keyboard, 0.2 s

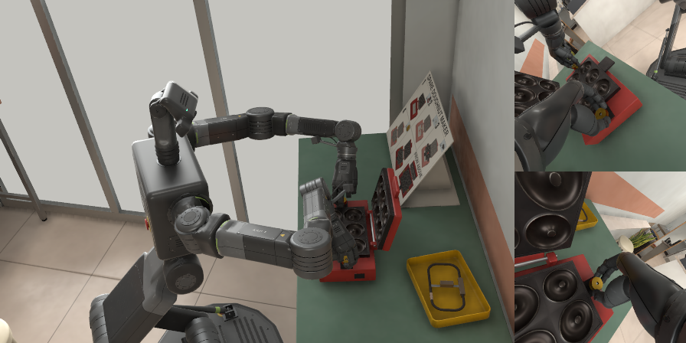R 93 1290 1162, 1 100 -1, 51 -1 -86, 18, tips 12 30 124, 24 65 125, 6 62 124, -10 43 56, -22 42 51. L 108 1289 1419, 0 100 -1, 25 1 97, 18, tips 19 -30 124, 24 -60 124, 6 -65 125, -10 -43 56, -22 -41 51. Base. Camera 1372, -8 62 78, 99 12 0

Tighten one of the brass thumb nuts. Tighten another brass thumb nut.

R> d1 r1 x14 thumb -10 -15 4 index 1 7 2 middle 0 3 2 L> r1 w1 x13 thumb 8 13 5 index 1 -5 3 middle 0 -7 3
